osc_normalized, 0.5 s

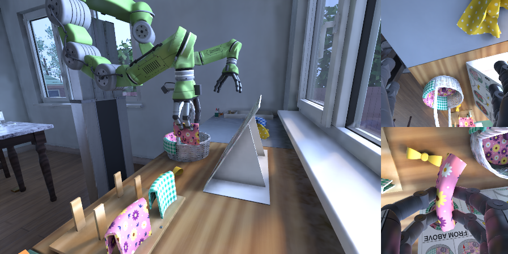R 561 -126 190, -1 8 -100, -8 99 8, 15, tips 19 -15 145, 18 16 146, -18 16 146, -18 -14 145. L 504 418 281, -5 -26 -97, 98 -18 0, 126, tips 18 74 147, 18 -74 147, -18 -74 147, -18 74 147. Base. Camera 871 -619 328, -51 83 -24, 86 51 -4

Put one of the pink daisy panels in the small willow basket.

[-0.039, 0.324, -0.042, -0.003, 0.000, 0.554, 1.00, 0.000, 0.000, 0.000, 0.000, 0.000, 0.000, 0.000, 0.000, 0.000, 0.000, 0.000, 0.000, 0.001, 0.002, -0.001, 0.000, 0.000, 0.000, -1.00, 0.000, 0.000, 0.000, 0.000, 0.000, 0.000, 0.000, 0.000, 0.000, 0.000, 0.000, 0.000, 0.000, 0.000, 0.000]
